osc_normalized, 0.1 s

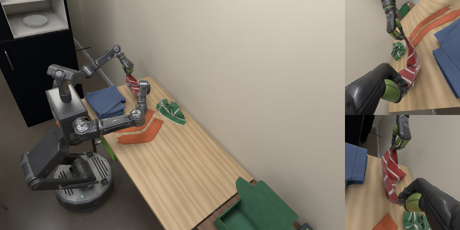R 574 8 970, 7 2 -100, 58 82 5, 0, tips 15 46 124, 23 53 126, 4 50 125, -13 47 121, -28 49 110. L 588 278 976, 15 0 -99, -31 95 -4, 0, tips 16 -37 123, 21 -47 124, 4 -44 124, -12 -47 122, -27 -49 110. Base. Camera -173 -1160 2217, 48 51 -72, 81 -57 14

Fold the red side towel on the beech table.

[0.014, -0.007, 0.091, -0.005, -0.028, -0.041, 1.00, 0.000, 0.000, 0.000, 0.000, 0.000, 0.000, 0.000, 0.000, 0.000, 0.000, 0.000, 0.000, 0.000, 0.000, 0.000, 0.001, 0.001, 0.090, -0.008, 0.001, 0.074, 1.00, 0.000, 0.000, 0.000, 0.000, 0.000, 0.000, 0.000, 0.000, 0.000, 0.000, 0.000, 0.000, 0.000, 0.000, 0.000, 0.000, 0.000, 0.000]
